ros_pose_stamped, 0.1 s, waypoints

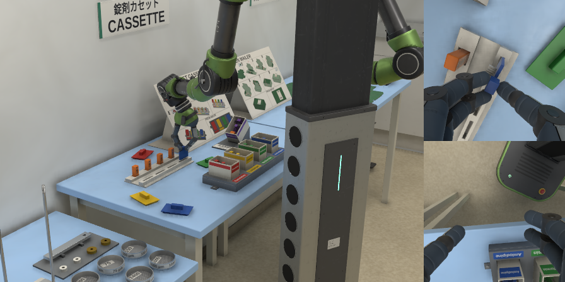R 222 -229 153, 0 1 -100, -49 87 1, 68, tips 0 -43 145, 12 42 147, -12 42 147. L 464 212 75, 7 6 -100, -68 -73 -10, 6, tips 0 11 146, 12 -14 147, -12 -10 146. Base. Camera -1414 1069 860, 83 -43 -35, -46 -89 0
right_pose: {position: {x: 0.2223, y: -0.2289, z: 0.1532}, orientation: {x: 0.253, y: -0.967, z: -0.005, w: 0.000}}
right_gripper: {position: 0.0676}
right_thumb: {thumb_x: 0.0000, thumb_y: -0.0428, thumb_z: 0.1453}
right_index: {index_x: 0.0115, index_y: 0.0420, index_z: 0.1467}
right_middle: {middle_x: -0.0115, middle_y: 0.0419, middle_z: 0.1467}
left_pose: {position: {x: 0.4641, y: 0.2117, z: 0.0752}, orientation: {x: -0.930, y: 0.364, z: -0.023, w: 0.043}}
left_gripper: {position: 0.0059}
left_thumb: {thumb_x: 0.0000, thumb_y: 0.0112, thumb_z: 0.1462}
left_index: {index_x: 0.0115, index_y: -0.0137, index_z: 0.1467}
left_middle: {middle_x: -0.0115, middle_y: -0.0099, middle_z: 0.1465}
base: {forward: 0.0000, left: 0.0000, turn_left: 0.000}

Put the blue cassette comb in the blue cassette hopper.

right_pose: {position: {x: 0.2213, y: -0.2289, z: 0.1535}, orientation: {x: 0.255, y: -0.967, z: 0.001, w: 0.003}}
right_gripper: {position: 0.0672}
right_thumb: {thumb_x: 0.0000, thumb_y: -0.0427, thumb_z: 0.1453}
right_index: {index_x: 0.0115, index_y: 0.0432, index_z: 0.1467}
right_middle: {middle_x: -0.0115, middle_y: 0.0432, middle_z: 0.1467}
left_pose: {position: {x: 0.4578, y: 0.1674, z: 0.1043}, orientation: {x: -0.818, y: 0.559, z: -0.109, w: 0.077}}
left_gripper: {position: 0.0009}
left_thumb: {thumb_x: 0.0000, thumb_y: 0.0068, thumb_z: 0.1447}
left_index: {index_x: 0.0115, index_y: -0.0119, index_z: 0.1461}
left_middle: {middle_x: -0.0115, middle_y: -0.0078, middle_z: 0.1458}
base: {forward: 0.0003, left: 0.0005, turn_left: 0.000}
